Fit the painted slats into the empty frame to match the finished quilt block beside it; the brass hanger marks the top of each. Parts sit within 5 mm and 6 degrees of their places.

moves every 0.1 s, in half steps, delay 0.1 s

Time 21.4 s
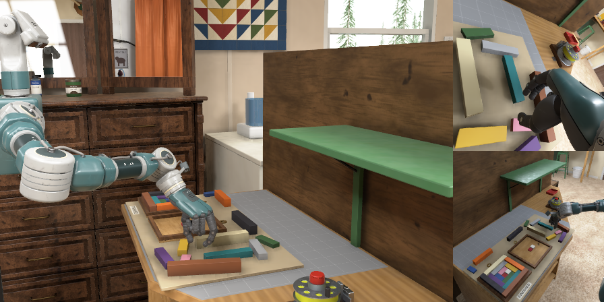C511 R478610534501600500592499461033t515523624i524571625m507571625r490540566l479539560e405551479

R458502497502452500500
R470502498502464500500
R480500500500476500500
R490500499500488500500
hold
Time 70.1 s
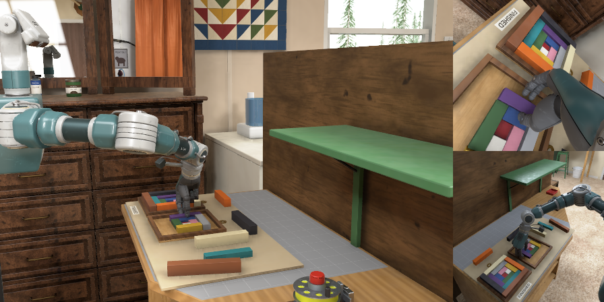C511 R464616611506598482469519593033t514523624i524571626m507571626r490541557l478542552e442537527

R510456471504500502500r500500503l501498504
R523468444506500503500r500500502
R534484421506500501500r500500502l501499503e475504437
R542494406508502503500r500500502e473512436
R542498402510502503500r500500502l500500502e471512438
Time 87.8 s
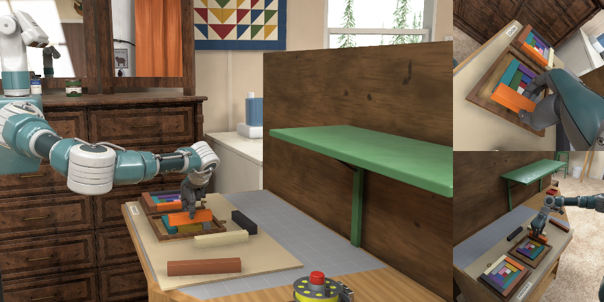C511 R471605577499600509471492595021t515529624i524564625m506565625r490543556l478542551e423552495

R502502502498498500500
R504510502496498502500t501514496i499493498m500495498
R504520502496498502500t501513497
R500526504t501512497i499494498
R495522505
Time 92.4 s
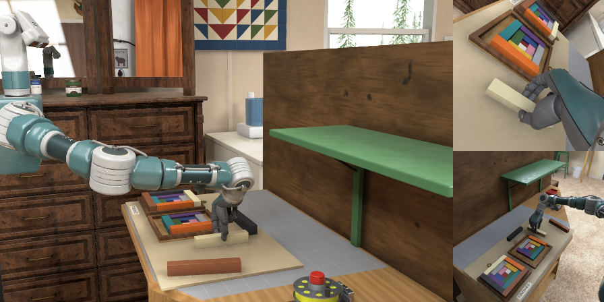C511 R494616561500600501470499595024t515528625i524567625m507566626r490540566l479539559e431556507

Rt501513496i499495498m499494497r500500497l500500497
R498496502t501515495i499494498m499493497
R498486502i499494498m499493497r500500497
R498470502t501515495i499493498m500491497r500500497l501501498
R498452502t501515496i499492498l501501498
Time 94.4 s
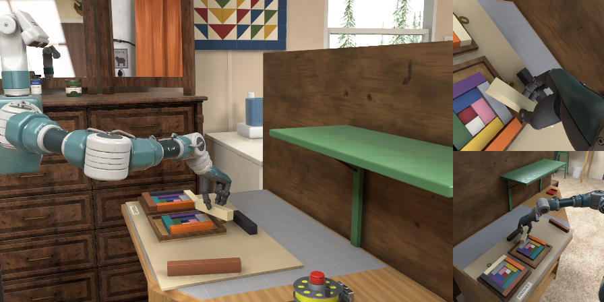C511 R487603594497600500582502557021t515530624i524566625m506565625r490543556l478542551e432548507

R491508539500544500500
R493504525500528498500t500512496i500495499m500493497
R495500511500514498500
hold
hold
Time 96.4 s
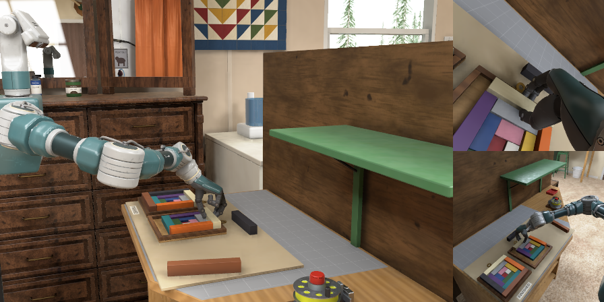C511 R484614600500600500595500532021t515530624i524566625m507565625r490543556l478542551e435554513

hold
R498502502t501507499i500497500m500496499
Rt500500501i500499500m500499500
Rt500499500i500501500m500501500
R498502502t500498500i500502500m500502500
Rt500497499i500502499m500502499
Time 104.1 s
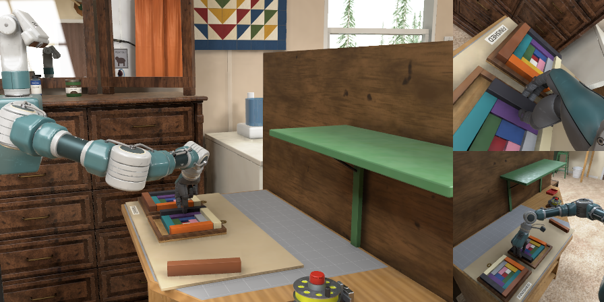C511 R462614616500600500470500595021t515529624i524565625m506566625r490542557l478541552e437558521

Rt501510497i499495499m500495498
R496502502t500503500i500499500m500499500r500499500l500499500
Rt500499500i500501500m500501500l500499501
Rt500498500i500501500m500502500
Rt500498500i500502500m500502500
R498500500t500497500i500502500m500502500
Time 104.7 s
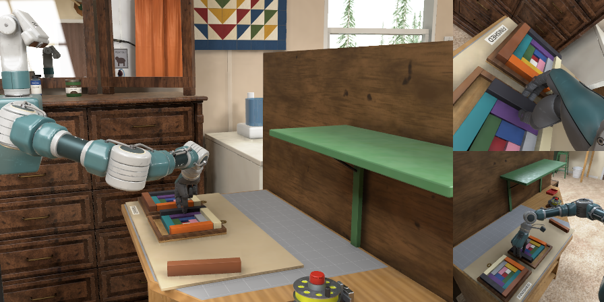C511 R462614616500600500470500595024t515528624i524567625m507567625r490542557l478541552e437558521

R498498500t500495500i500504500m500504500
R498488498t500494500i500503500m500503500
R499478492i500501500m500501500
R504470470t500496500i500502500m500503500r500499502l501499502
R509470445502502500500i500502500r500499506l501498503e485480454
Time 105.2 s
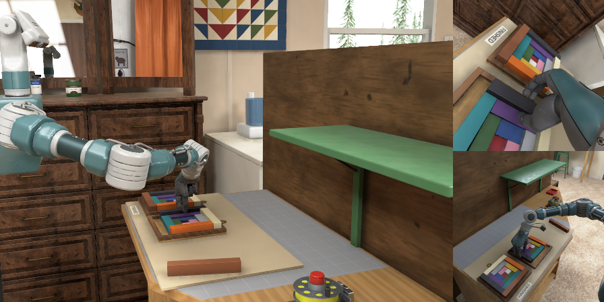C511 R462612616500600500470500595033t515523624i524570625m507571625r490542557l478541552e437557520

R516480417502506500500i500503500l501499502e474482434
R518492399502508500500r500499504l500500502e464488427
R519500390502506500500r500499503l500500502e459492427
R519500390502506500500r500500502
R521498390502506500500r500500502
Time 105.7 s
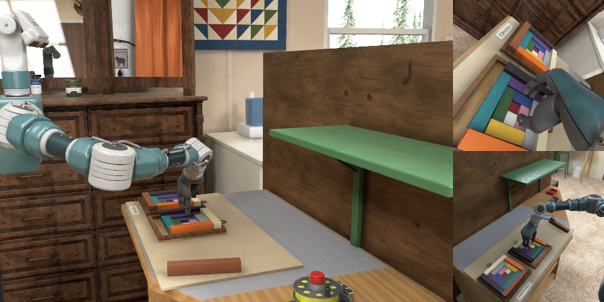C511 R466608594500600502474498596038t515520624i524573625m507573625r490540563l478540556e430553504

R521498390502508502500r500500502l501500502
R521500390502508502500
R519500390502506500500
R519500390502506500500l500500501e464484461
R521498390502508500500l500500501
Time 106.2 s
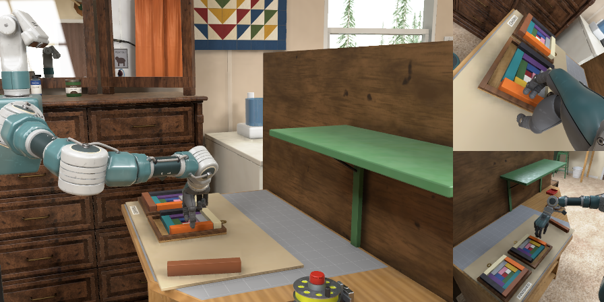C511 R473608563500600505480495598038t515520624i524573625m507573625r490540566l479539558e416550488

R521498390502508500500
R519500390500506500500
R521500390500506502500
R521500392502506502500
R521504396502506500500
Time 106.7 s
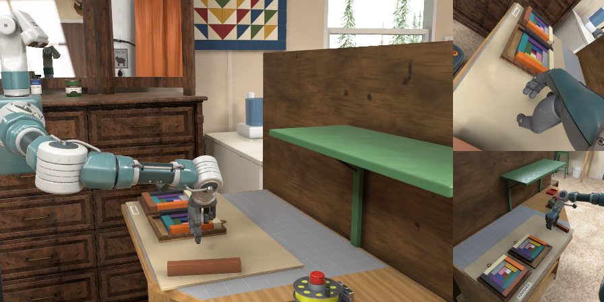C511 R479608534499600506486494599038t515520624i524573625m507573625r490540566l479539559e410548482

R518508403502506500500
R511508427500506500500
R507504455e507498505
R502502480
hold
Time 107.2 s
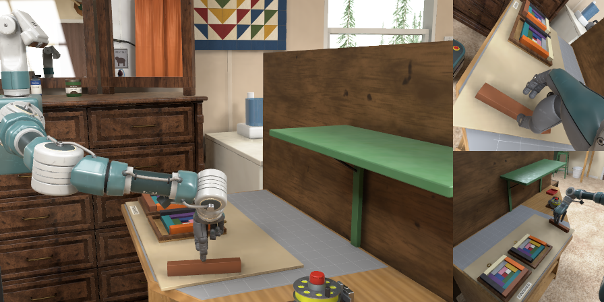C511 R482610516499600508491492599038t515520624i524573625m507573625r490540566l479539559e409548482

hold
hold
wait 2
R498506502
R500514504
R500522504
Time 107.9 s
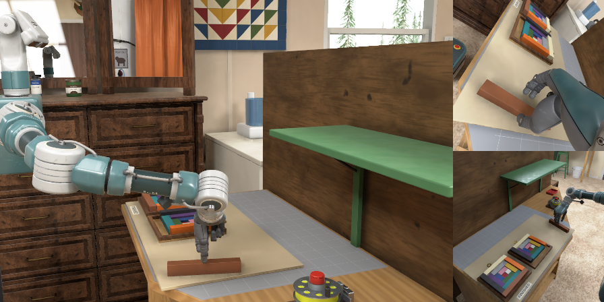C511 R483611515499600508490492599038t515520624i524573625m507573625r490540566l479539559e410548482

R498524502t500502500i500497500m500497500
R498518500t500505500i500495500m500495500
R498510502m500495500
Rt500504500i500495500m500495500
Rt500504500i500495500m500495500
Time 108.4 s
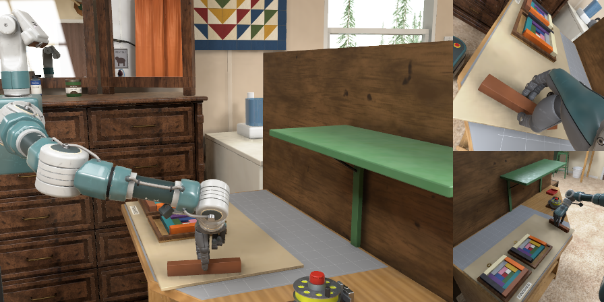C511 R483616515499600508491492599030t515524624i524569625m507569625r490540566l479539559e411550483

hold
Rt500504500
Rt500503499m500498499
Rt501509498i499495499m499495498r500500498l500500498
Rt501515496i498492498m499492497r500500497
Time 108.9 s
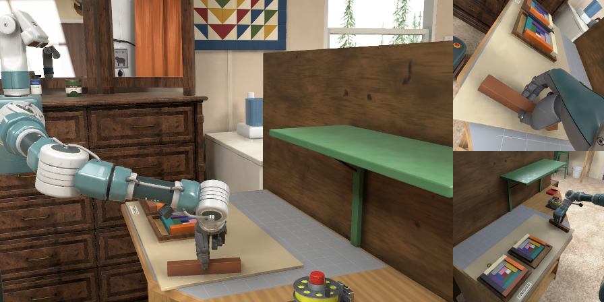C511 R483616515499600508490492599023t515527624i524565626m507565626r490540566l479539559e411550483

R498488502t501515496l501500497
R496474502t501516495i499491497m500491497r500500497
R496454503500502500500t501515496r500500497l501501498
R495444505500504500500t501514496i500492498m500493498r500500497l501501498
R487446521500510500500i499493498r500500497l500500498
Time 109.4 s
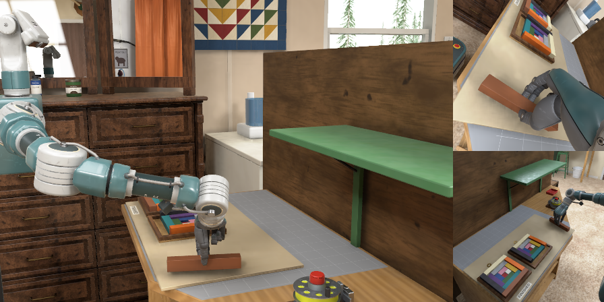C511 R483612515499600508491492599020t515528624i524564625m506564625r490540562l479539556e410549482

R477458540498520500500t501513497i499494499r500500497l500500498
R466474564498532500500t501511497m500494498l500500498
R458490584498542500500t501510498i499495499m500495498r500501498l500501498
R450498595498548500500t500508498m500496498r500501498l500501498
R448500596498550500500t500507499i499496499
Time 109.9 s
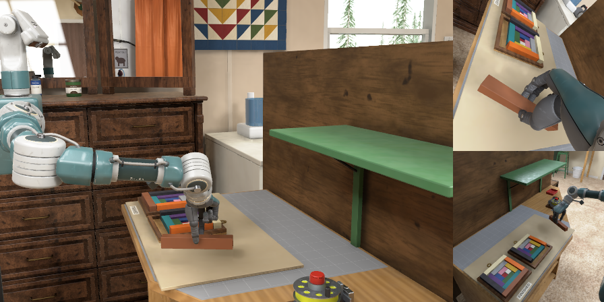C511 R476603529501600506516494599021t515528624i524564626m507564625r490540558l479540552e399542474

R448500598500550500500t500506499i500497499m499497499r499502499
R450500599500550500500l500500501
R450498595500548500500t500506498i500498499m500498499r499501501
R453498589498546500500t500505499r500500502l500500502
R455498587498544500500
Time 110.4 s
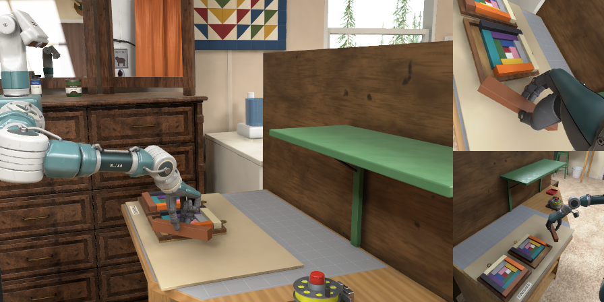C511 R465603551503600503552496585022t515527625i524564625m506564625r490542557l478541552e395540473

R455498589498546500500t501508498i499497499m500496499
R455498591498548498500t501512497i499495499m499495499r500501499l501500499e558530535
R455498593498550498500r500501498e576542553
R457498593498548498500l500501498e590548573
R457502589498548498500t501510498r500501498
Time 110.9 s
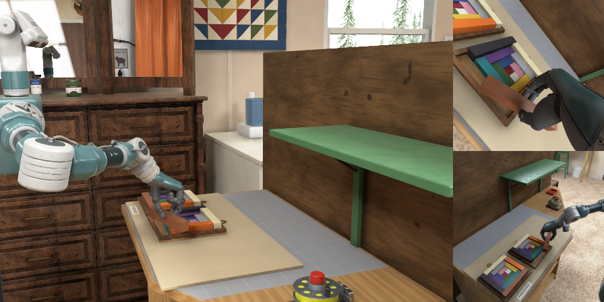C511 R454603574504600500581497558021t515528624i523564625m506564626r490542558l479541553e407547480

R463504574498540498500t501509498m500495498
R472504551498528498500t501508498
R483502526498514500500t501507498i500496499m500496498
R493500509498506500500m500497499
Ri500497499r500499501l501499501
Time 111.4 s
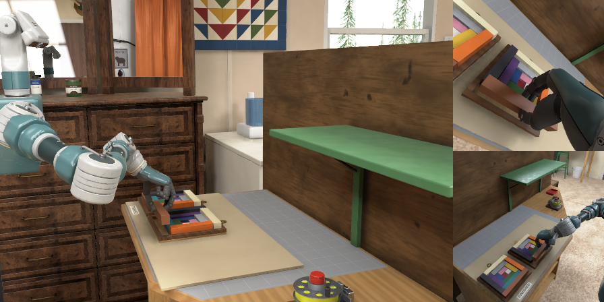C511 R446604590505600498595496532021t515528624i524564625m506564625r490543556l478542551e424559499

Rt500508498
Rt500509498i499496499m500496499
R496502502t500510498i499495499r500501499l500500499
R494508503m500495498
R496516503498498498500l500501499
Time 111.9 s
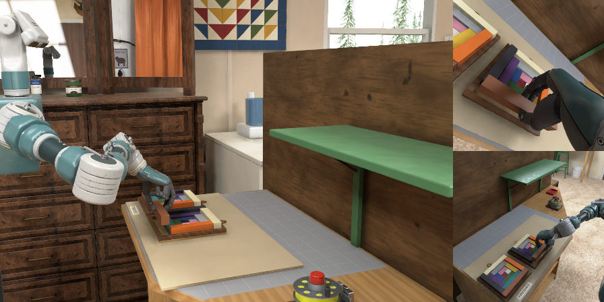C511 R446605590505600498595496531021t514528624i524564626m506564626r490543557l478541552e425560500

R498522504t501508498
R502522504t501507499i500497499m500496499
R503518504t501506499m500497499l500500501
R505512505r500499501l500499501
R502512504t500506499i500498500m500498499r500499502l501499502
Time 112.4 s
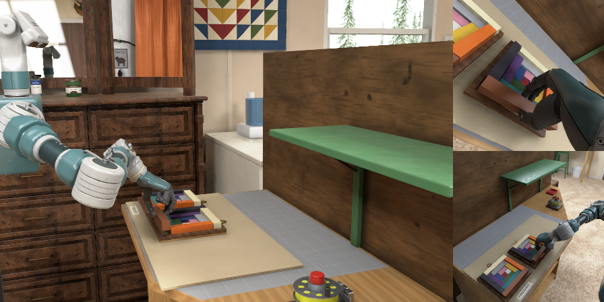C511 R447609590506600497595496532022t515527625i524564625m506564626r490543556l478542551e424562500

R498512504t500505499r500499502l501499502
R495508505r500499502l501499502
R495506505502500500500t500504499r500499502l500499502
R498508504504500500500t500503499i499498499m500499499r500499503l500499502
R498512500506500501500l500500502
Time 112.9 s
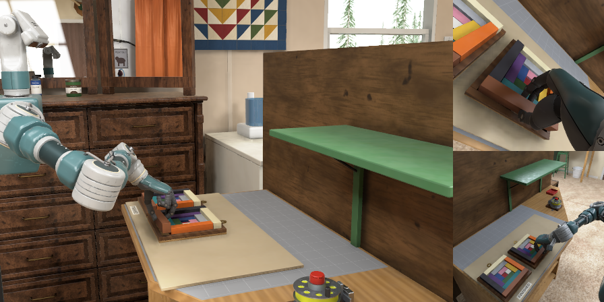C511 R447612591506600498595495532022t515527625i524564626m507564625r490541560l479540554e424564501

R498510496506500503500t500503499i500499499m500499500r500500502l500500502
R498506498506500503500t500506499i500498500m500498500
R498502500t500511498i500495499m500495499r500500499l501500499
Rt501513497i499494498m499494498r500500497l501501498
Rt501511497i499494498
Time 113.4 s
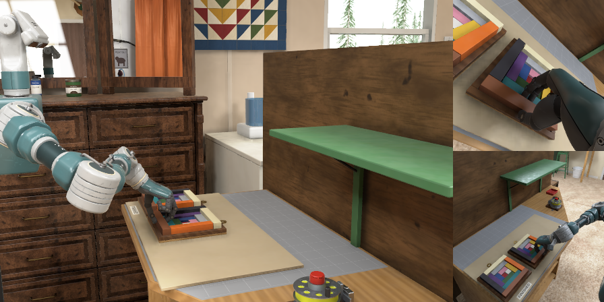C511 R447614591504600502595496532022t515528624i524564626m507564626r490541562l478540556e422564499

Rt500509498i499495499r500500497l500501498
R498500500t500504499i500498499m500498499r500500499l500500499
R498502500t500500501i501500500m501500500r500500502l500499501
Rt500499500i500501500m501501500r500500502
R498500502t500499499i500502500m500502500
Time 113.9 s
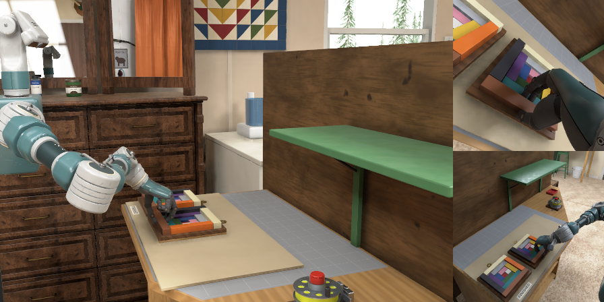C511 R447614591504600502595495532022t515527625i524564625m506564625r490541559l479541554e422564498

Rt500499499i500503500m500503500
R498498502t500498499i500504500m500504500
R498492500t500495500i500508500m500508500r500500502l500500502
R498484500t500497500
R503470492t500496500i500505500m500505500r499500503
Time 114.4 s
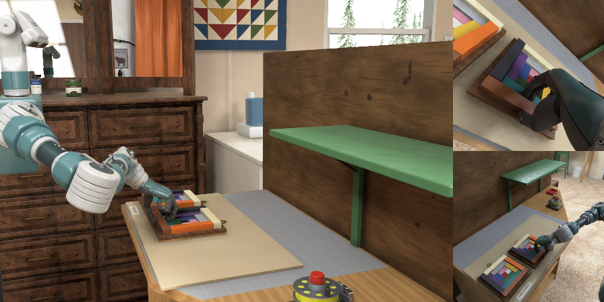C511 R447614591504600502595496532030t515524624i524569625m507569625r491541561l479540555e422563498

R511454479t500492500i500508500m500508500l500500502
R523442460t500487500i500511500m500512500r500500502
R533438442500500502500m500510500r500500502
R541438428l501500501
R544438421498500502500
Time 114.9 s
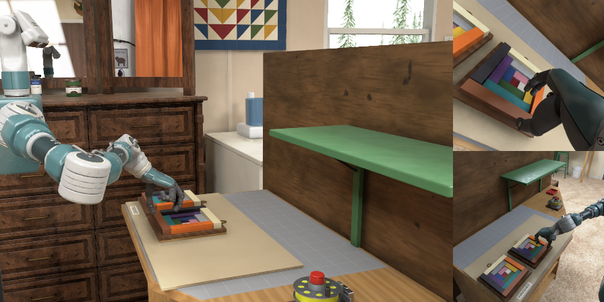C511 R451603583504600502595496532056t514511624i524582625m507583625r490541564l478540558e418555491

R546442419498500502500r500499501
R546450419l500499501
R544464423500500502500
R541478428500500502500
R531492443
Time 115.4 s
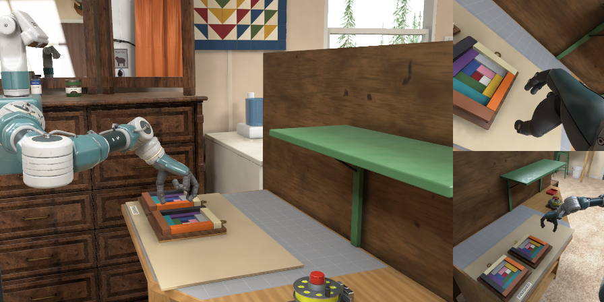C511 R463589562502600501595498532060t514509624i524584625m507584625r490540566l479539559e405544478

R521498460
R511500479
hold
hold
hold
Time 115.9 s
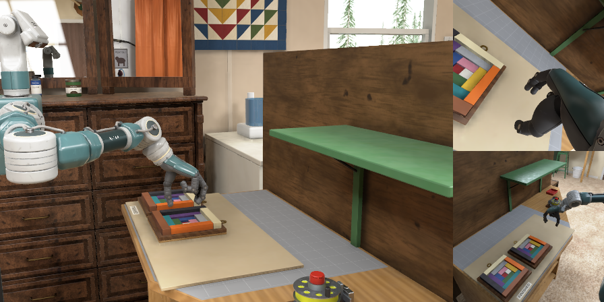C511 R469589553501600501595499532060t514509624i524584625m507584625r490540566l478539560e399541475

hold
hold
hold
hold
hold
